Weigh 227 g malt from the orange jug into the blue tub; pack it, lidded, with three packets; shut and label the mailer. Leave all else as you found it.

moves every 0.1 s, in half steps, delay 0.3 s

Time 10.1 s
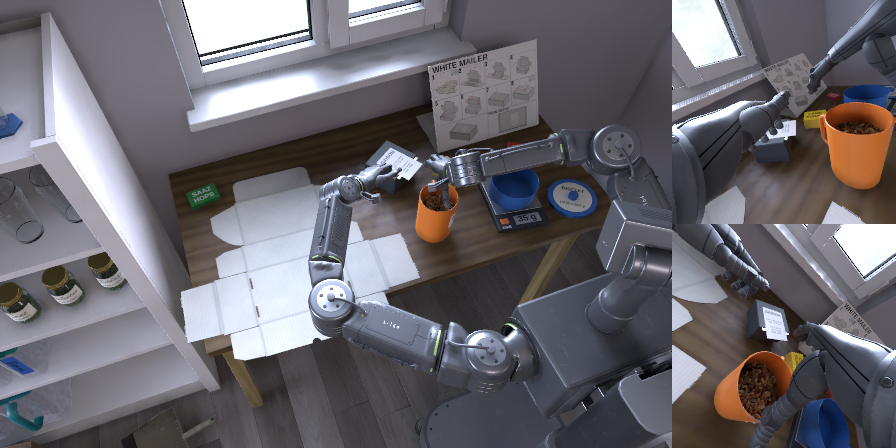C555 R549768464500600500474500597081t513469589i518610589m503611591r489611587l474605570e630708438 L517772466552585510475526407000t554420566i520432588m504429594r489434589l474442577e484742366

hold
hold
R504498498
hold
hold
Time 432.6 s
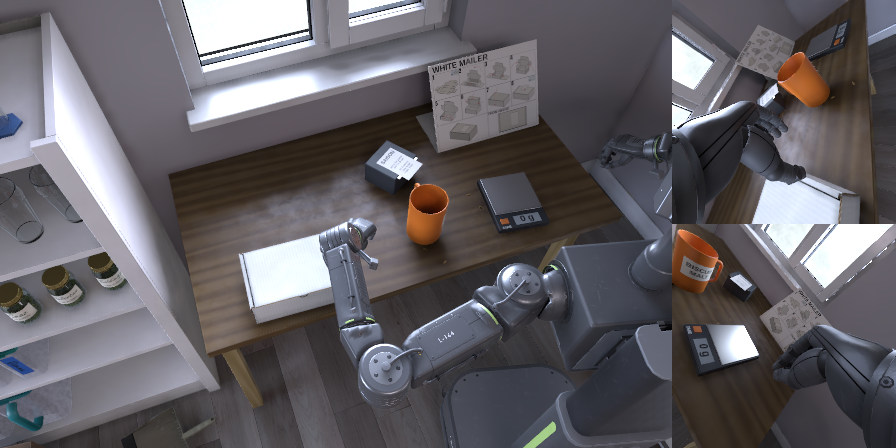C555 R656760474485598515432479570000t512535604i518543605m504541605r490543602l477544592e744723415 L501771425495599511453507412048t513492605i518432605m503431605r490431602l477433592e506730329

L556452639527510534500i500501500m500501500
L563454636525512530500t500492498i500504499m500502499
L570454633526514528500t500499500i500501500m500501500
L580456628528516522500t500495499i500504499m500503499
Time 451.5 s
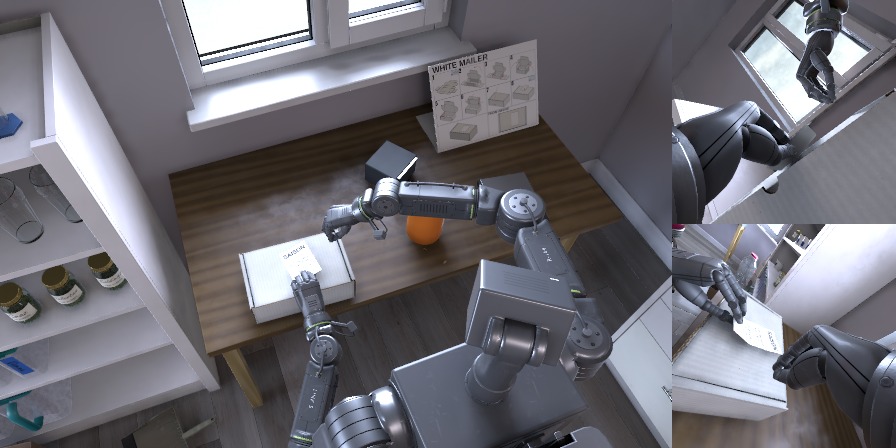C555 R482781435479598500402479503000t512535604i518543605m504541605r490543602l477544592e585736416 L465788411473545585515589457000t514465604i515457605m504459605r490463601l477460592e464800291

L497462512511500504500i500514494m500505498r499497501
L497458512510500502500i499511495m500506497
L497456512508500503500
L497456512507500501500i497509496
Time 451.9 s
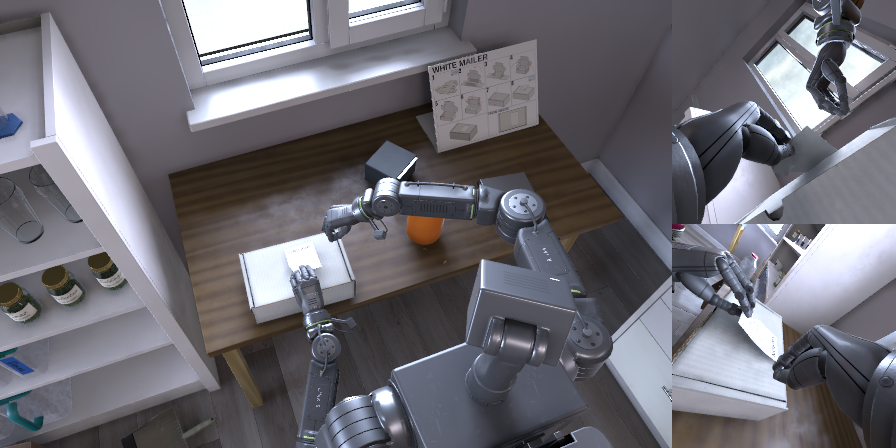C555 R482781435479598500402479503000t512535604i518543605m504541605r490543602l477544592e585736416 L465782413471534590511594468000t513465604i518458605m504457606r491464600l477460592e469802292

L498458510505500502500
L499470507
L501484502503500501500t500484493i498512495
hold
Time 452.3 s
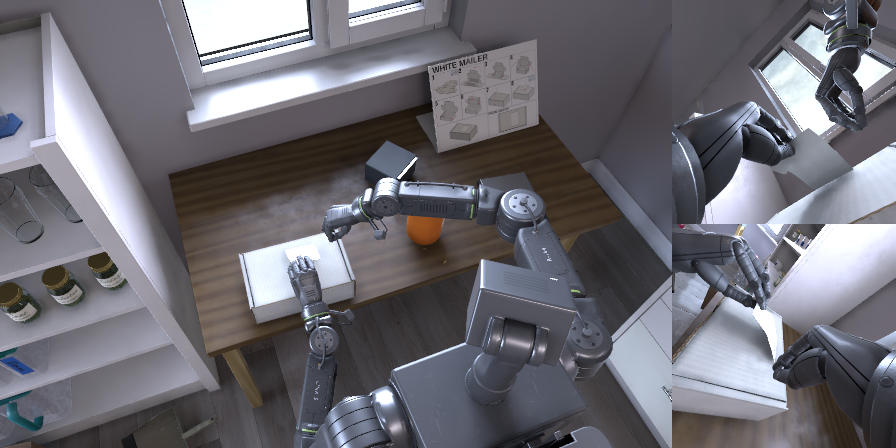C555 R482781435479598500402479503000t512535604i518543605m504541605r490543602l477544592e585736416 L464775415471529591510596472000t513465604i519458605m503457606r490462601l477460592e468802296

Lt501483493i500515494m501507497
Li502516493
hold
L502508499499502503500
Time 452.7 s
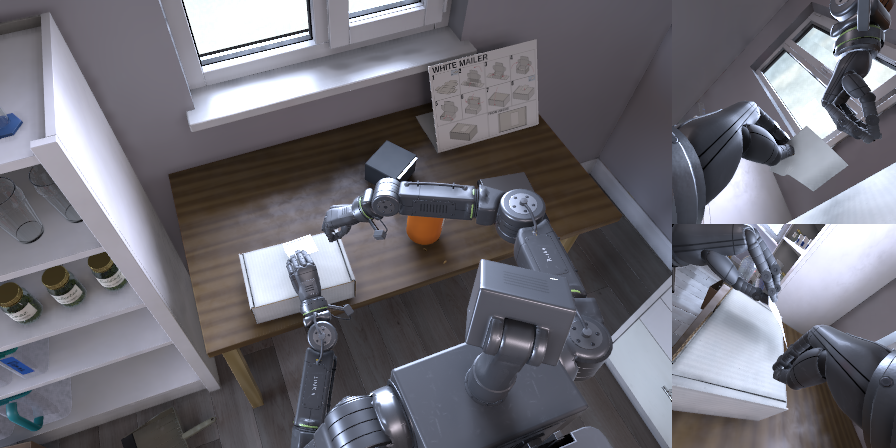C555 R482781435479598500402479503000t512535604i518543605m504541605r490543602l477544592e585736416 L464771416471528592510596474000t512465604i514457605m503457606r490462601l477460592e467802298

L501524497497506508500t500482492i499512495m500507496
L504536494495508509500
L505540487494506505500
L508538483494504501500e500498476
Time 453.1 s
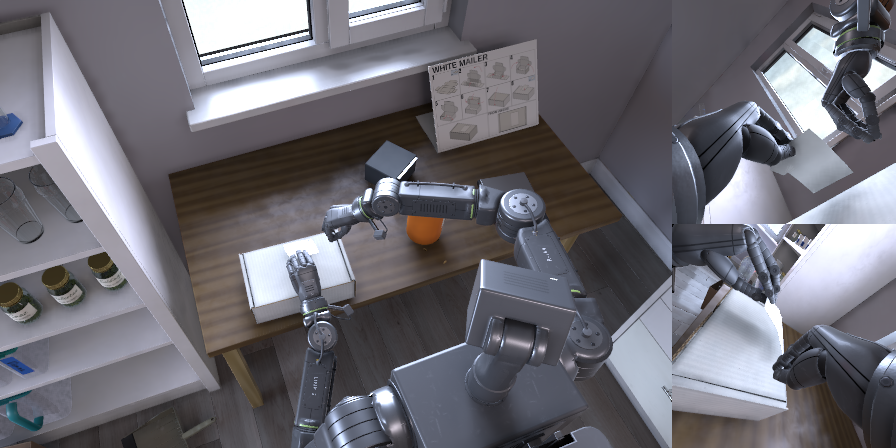C555 R482781435479598500402479503000t512535604i518543605m504541605r490543602l477544592e585736416 L464771416471528592509596474000t513466604i518459605m504457606r490462601l477460592e467802298

L507534481
L507534481496500500500
L507532481493500499500
Rt500503499 L506528484493500499500
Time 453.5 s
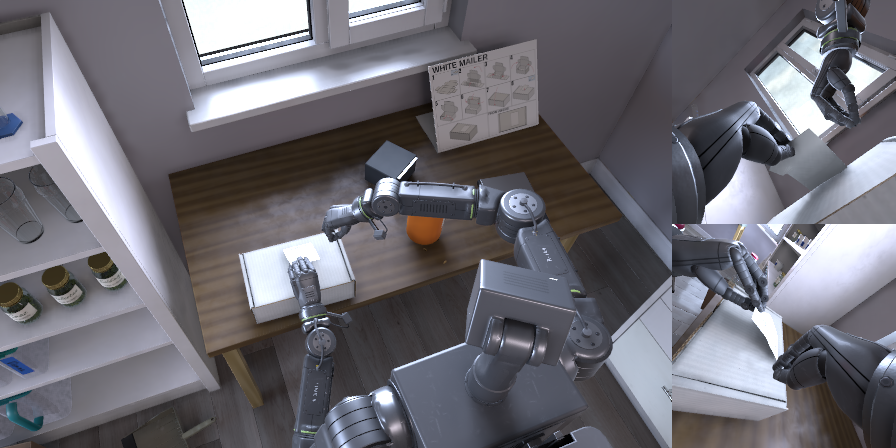C555 R482781435479598500402479503000t512535604i518543605m504541605r490543602l477544592e585736416 L465778415473529592505596471000t512466604i516458605m502458606r490462601l477460592e468802295

L505524487492500497500
L504518489
L502512495495500498500
L501504497
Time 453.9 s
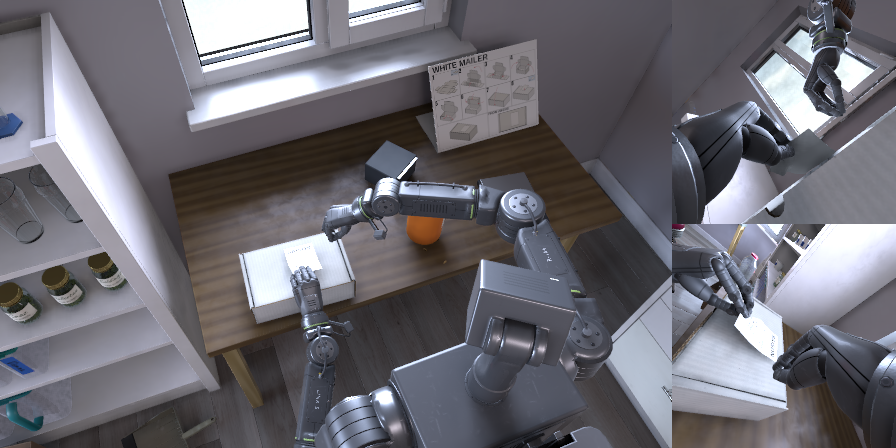C555 R482781435479598500402479503000t512535604i518543605m504541605r490543602l477544592e585736416 L466784412474533591505594467000t512466604i516458605m502458606r490462601l477460592e469802291

hold
hold
hold
R475504494
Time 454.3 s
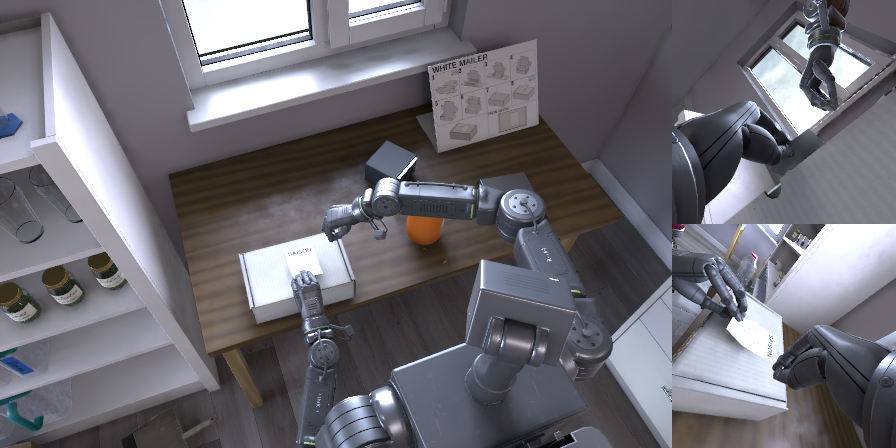C555 R482781435479598500402479503000t512535604i518543605m504541605r490543602l477544592e585736416 L466786411474536590507593465000t511466604i516458605m502457606r490462601l477460592e469802289

R444510489
R412518481e405510480 Lt502482492i500512494m501506497
R396522480
R407522481
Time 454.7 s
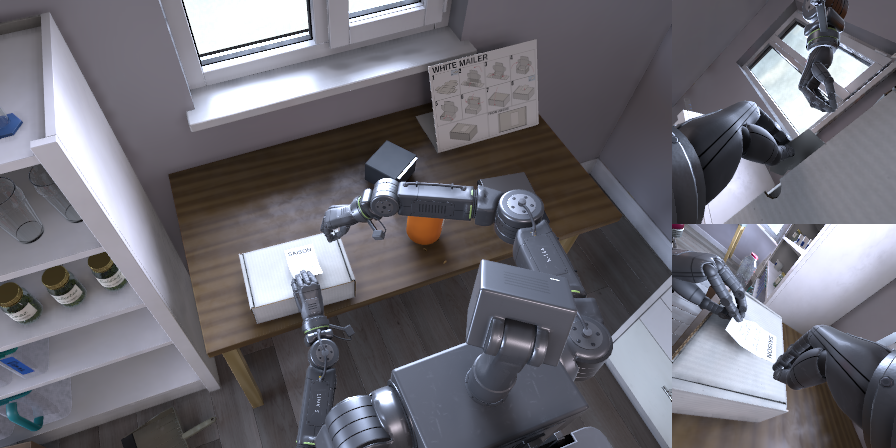C555 R480781434479598500402479503000t512535604i518543605m504541605r490543602l477544592e584736416 L466786411474536590507593464000t511466604i516458605m502457606r490462601l477460592e469802289

R429520485
R458522491 Li500514494
R480524494 L504498498
R494526496
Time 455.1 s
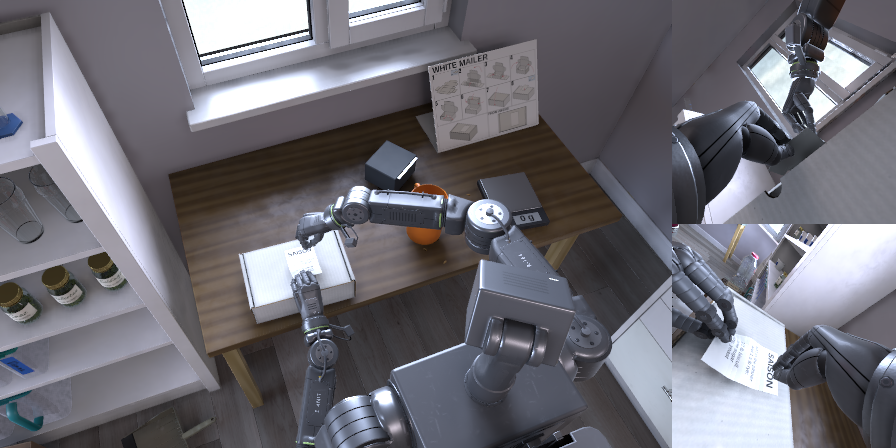C555 R463785432480598500402480503000t512535604i518543605m504541605r490543602l477544592e568738412 L466786411474536590507593464000t512465604i516457605m502457606r490461601l477460592e469802289

R499526498 Li497510496
R502518499
hold
Rt501511495i499492497m500497498 Lt502482493i498511495
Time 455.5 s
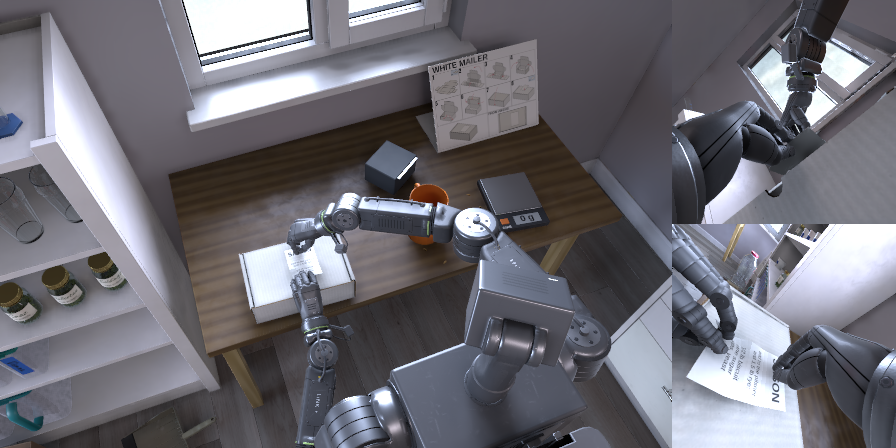C555 R459789431480598500402480503000t512535604i518543605m504541605r490543602l477544592e561742409 L465786411474536590507593464000t513466604i521458605m502458606r490462601l477460592e469801289

R502508499t503520491i499487495m500494497
Rt503523488i499485493m500493496
Rt503520489i497487494
Rm501495498 Lt500491497i497506498m501503499
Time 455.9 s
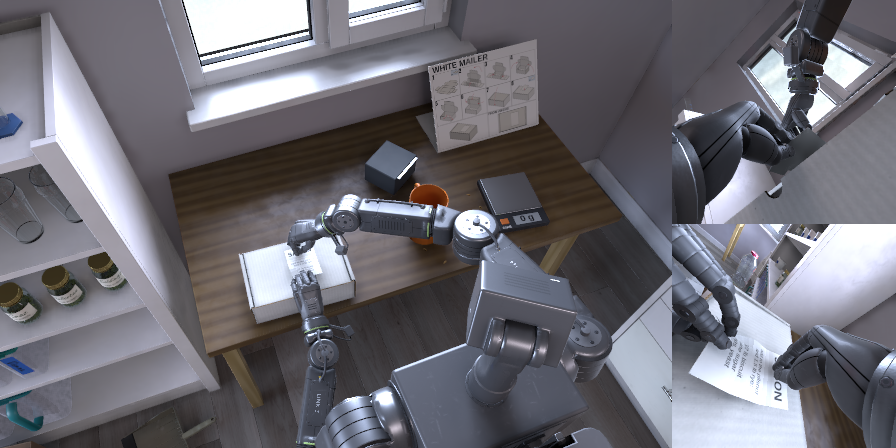C555 R459790431479598500402479503000t512537603i518543606m504541605r490543602l477544592e561743408 L466786411474536590507593464000t513466604i520458606m502458606r490462601l477460592e469801289

Rt505516491i499488494 Lt499500500i499500500m500499500
Rt505517491 Lt500501500i500499500r500499500l500499500
Lt500501500i501498501m500498500r500498500l500498500
Lt500502500m500498500r500497500l500497500
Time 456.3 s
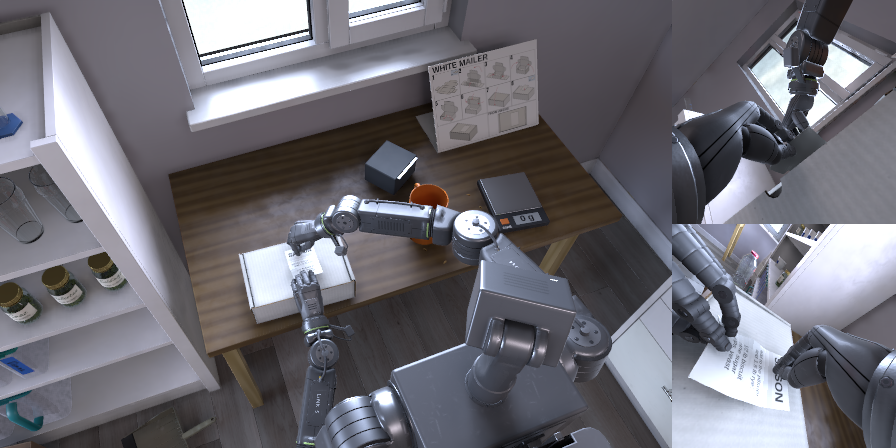C555 R459791431479598501402479503000t511543601i516539604m502540604r490543602l477544592e561743408 L466786411474536590507593464000t514466605i521457606m503458606r490462601l477460592e469802289

Lt500502499i501495501m500497500r500496500l500496500
Rt502509495i499493497m501497499 Lt500509499i500489500m500491499r500493500l500486501
Rt501500499i500498499m500499500 Lt499513499i498493498m500490499r500490501l500489500
Rt500495501i500501500m500501501 Lt499513499i498492499
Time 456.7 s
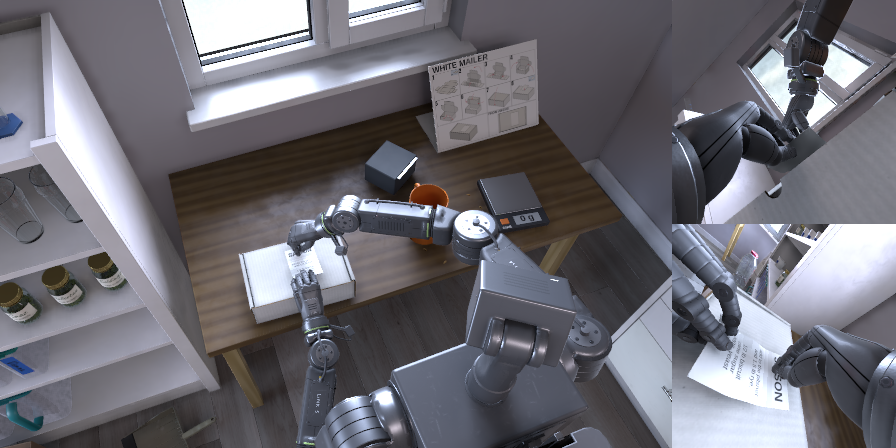C555 R459791431479598501402479503000t512543601i518539604m503540604r490543602l477544592e561743408 L466786411474536590507593464000t513468605i521456606m503455606r490459601l477458592e469802289

Ri500501500 Lt499509499i498496499r500492501l500496499
Rt499496501 Li498498500m501499500
Lt498503500
Rt499496500i500500501 Ll500499500
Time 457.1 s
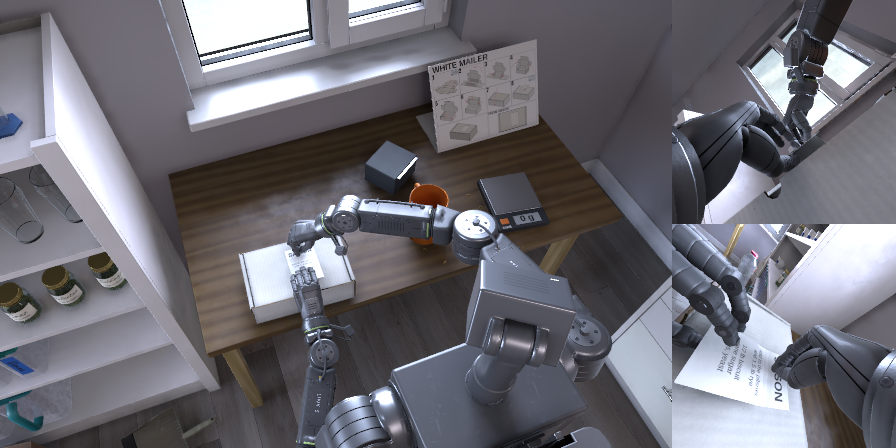C555 R459791431479598501402479503000t512541601i519541605m503540604r490543602l477544592e561743408 L466786411474536590507593464022t514481604i519446605m503446605r490449601l477446592e469802289

Lt498502501
Rt498496500i501500500 Lt498501501
Rm499501502 Lt498500501
hold
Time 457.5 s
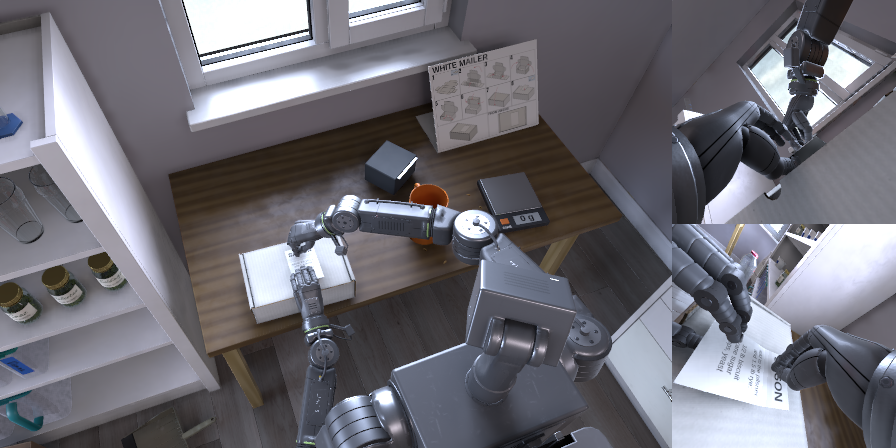C555 R459791431479598501402479503000t512540601i520542606m503540604r490543602l477544592e561743408 L466786411474536590507593464024t513482604i518446605m504445605r490446602l477444592e469802289

Rt498497501i501502501 Lt498499500
Rt498497501
Lt500497500
Lt501496500
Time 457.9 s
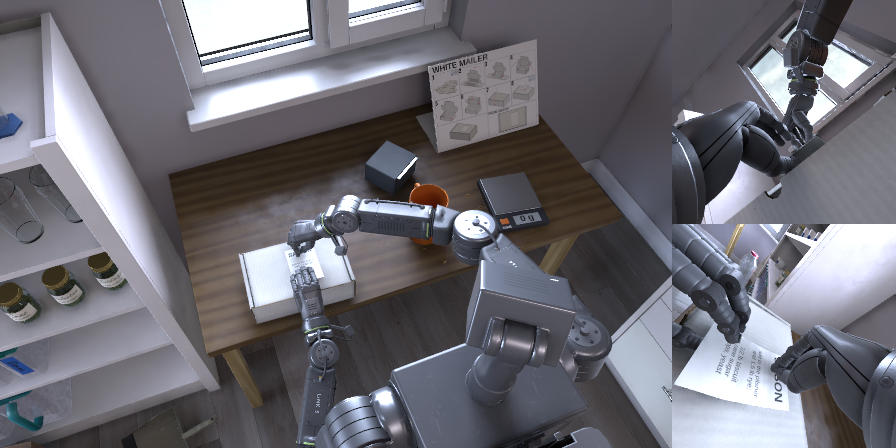C555 R459791431479598501402479503000t512539600i520540605m503539604r490543602l477544592e561743408 L466786411474536590507593464023t513481605i518446605m504445605r490446602l477444592e469802289

Lt501496500
Lt501497500
hold
Ri499500500
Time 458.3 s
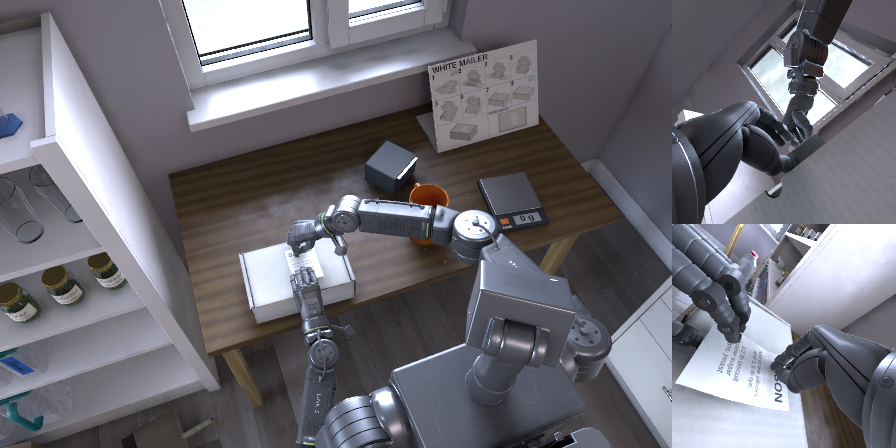C555 R459791431479598501402479503000t512539600i521542606m503539604r490543602l477544592e561743408 L466786411474536590507593464020t512478604i518446605m504445605r490446602l477444592e469802289

hold
Ri499499500 L502496499
L502494499
L502490499
L502488499
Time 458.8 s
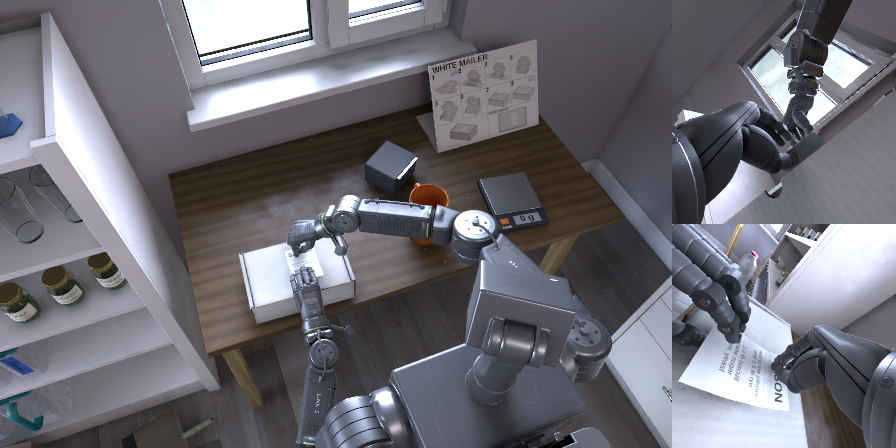C555 R459790431479598501402479503000t512539600i520543606m503539604r490543602l477544592e561743408 L466786411474536590507593464018t513476604i518446605m504445605r490446602l477444592e469802289

Rm500502501 L503488497
R504504500 L506492489
L508496479
L508498474
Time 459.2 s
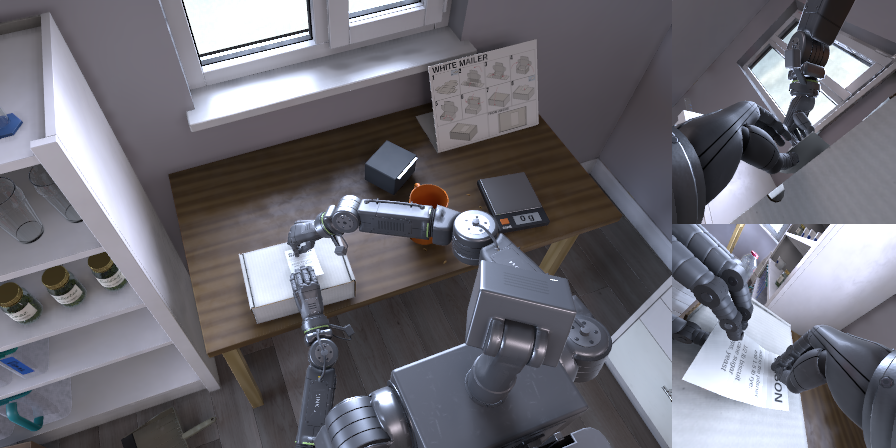C555 R459790431479598501402479503000t512538600i520542606m503539604r490543602l477544592e561743408 L466785411474536590507593464018t513476604i518446605m504445605r490446602l477444592e469801289

L510500473
L509500476
L510500473
L510498473
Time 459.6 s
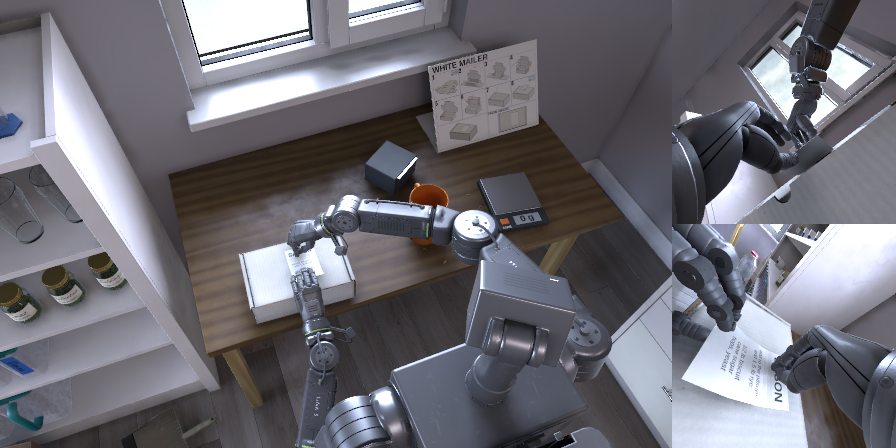C555 R459791431479598501402479503000t512538600i520542606m503539604r490543602l477544592e561743408 L467784408474536590507593464018t513476604i518446605m504445605r490446602l477444592e469801287

L513504461e502488462
L518510443497500499500
L519534441487500495500
L514564458473498488500
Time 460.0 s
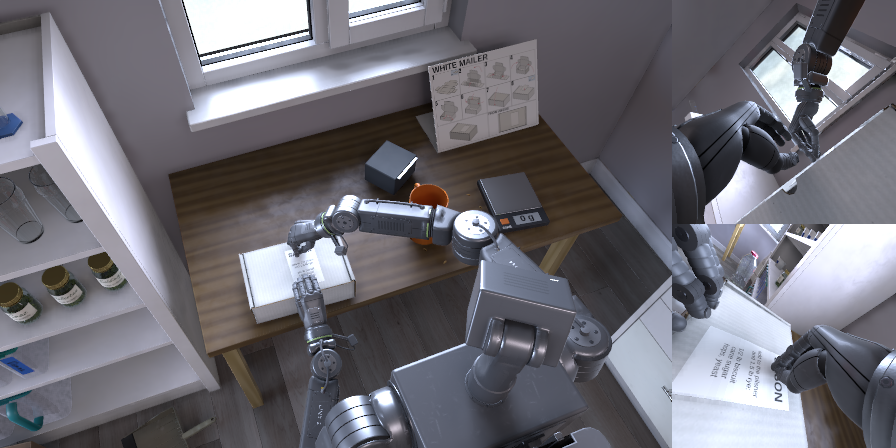C555 R459791431479598501402479503000t512538600i520542606m503539604r490543602l477544592e561743408 L468784403474536590507593464018t513476604i518446605m504445605r490446602l477444592e470800282

L507578481465496486500
L502570499467496487500
L500546509478498490500
L495522518
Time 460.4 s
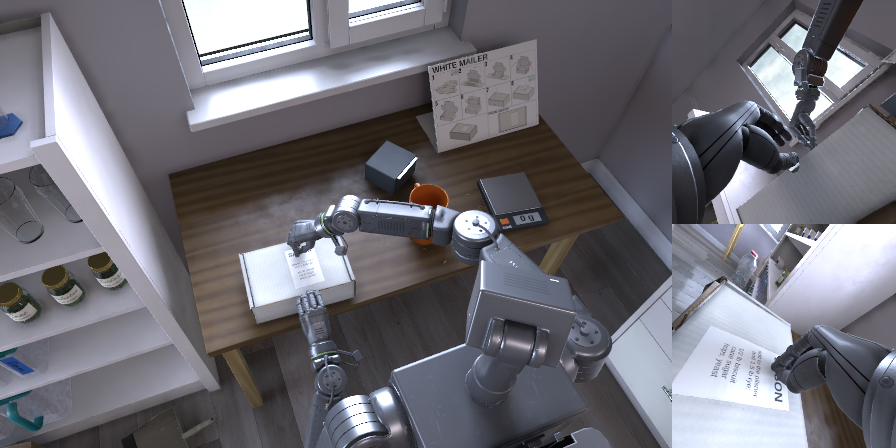C555 R459791431479598501402479503000t512538600i520542606m503539604r490543602l477544592e561743408 L470789394475543587509590458018t513476604i518446605m504445605r490446602l477444592e471797273

L495508518
L497500512
hold
hold
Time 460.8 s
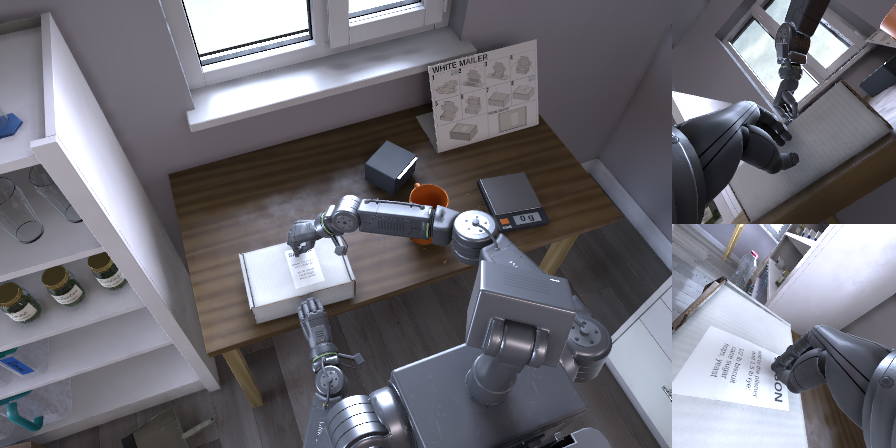C555 R459791431479598501402479503000t512538600i520542606m503539604r490543602l477544592e560743408 L470800395477557579516582446018t513476604i518446605m504445605r490446602l477444592e469796274

hold
R508504488
R511504475
R513506465
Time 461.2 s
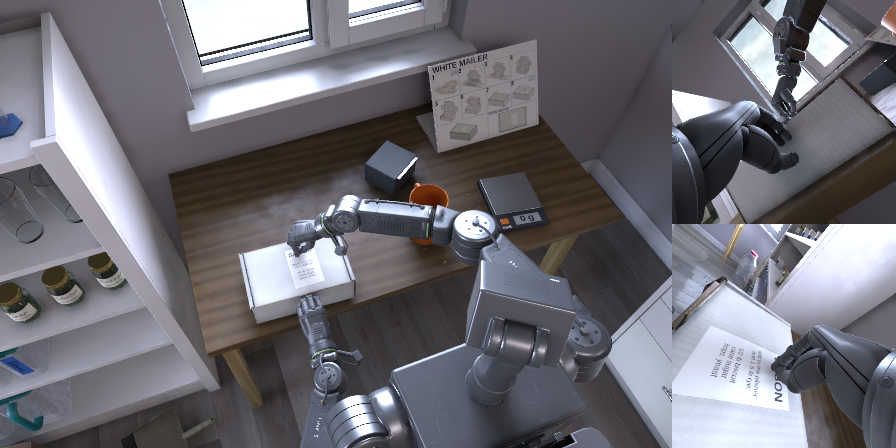C555 R459791431479598501402479503000t512538600i520542606m503539604r490543602l477544592e560743408 L469800397477557579516582445018t513476604i518446605m504445605r490446602l477444592e468797276

R514506463e520486510
R514506463
R515506460 L502500499
R515506460t498497500
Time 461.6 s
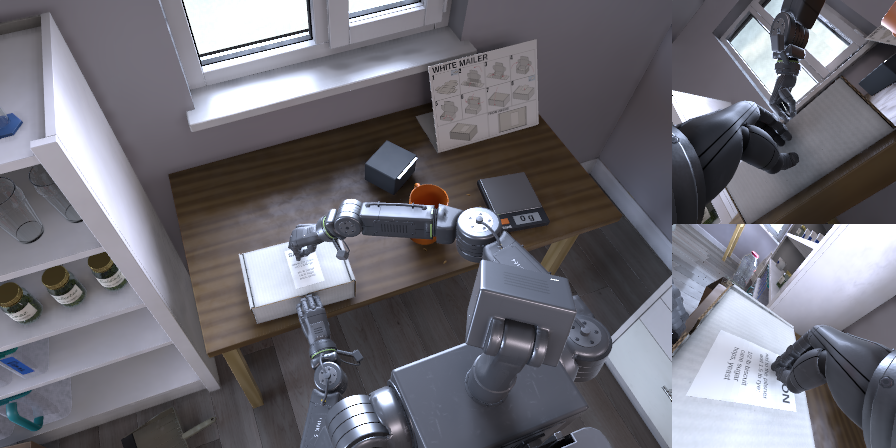C555 R460791427479598501402479503000t512538600i520542606m503539603r490543602l477544592e563742409 L470800397477557579516582445018t513476604i518446605m504445605r490446602l477444592e468797276

R515506460m499502502
R513506461
R513506461
R513506461m500503502
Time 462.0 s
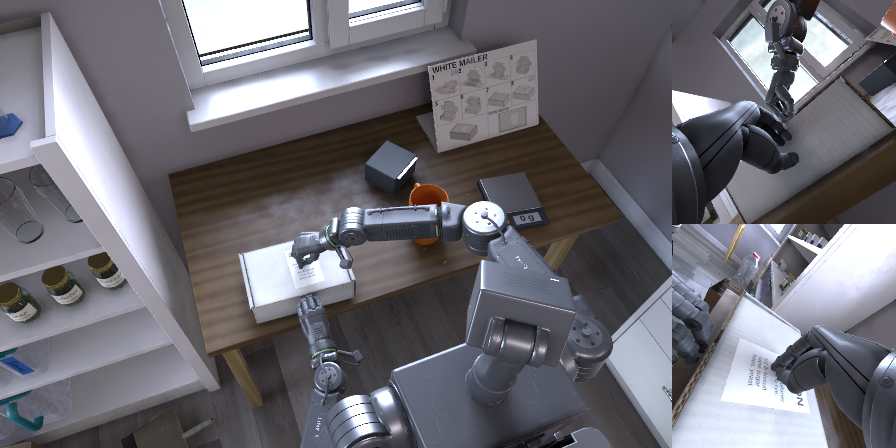C555 R462791421479598501402479503000t512538600i520542606m503539603r490543602l477544592e566739411 L470800397477557579516582445018t513476604i518446605m504445605r490446602l477444592e468797276

R515506460
R513506461e508488503
R512506464e505490502 Le491498504
R510506473e505494502
